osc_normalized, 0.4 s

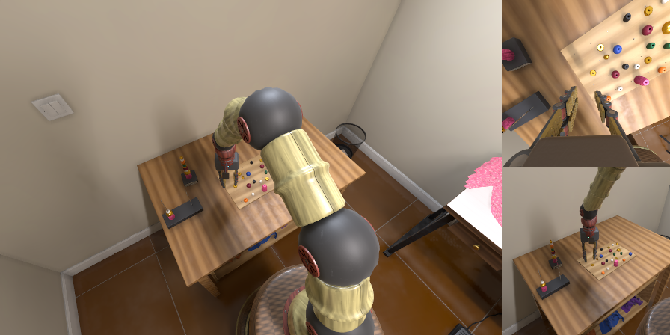R 598 175 114, 0 1 -100, -12 -99 -1, 37. Base. Camera 51 181 977, 57 -11 -81, -18 -98 0

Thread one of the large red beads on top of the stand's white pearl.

[0.116, -0.424, -0.203, 0.004, -0.002, -0.154, 0.44, 0.000, 0.000, 0.000]
